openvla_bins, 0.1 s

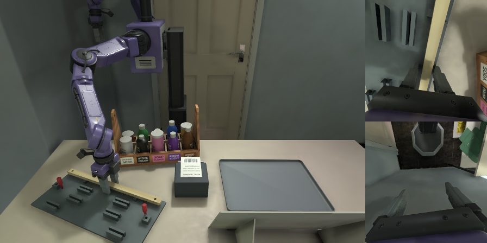R -492 -496 1345, 1 87 49, 11 48 -87, 94. L -267 238 839, 1 87 49, 39 -45 80, 39. Base. Camera 640, -1 -87 -49

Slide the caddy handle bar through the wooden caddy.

128 128 128 128 128 128 255 128 128 128 128 128 128 1 128 128 128
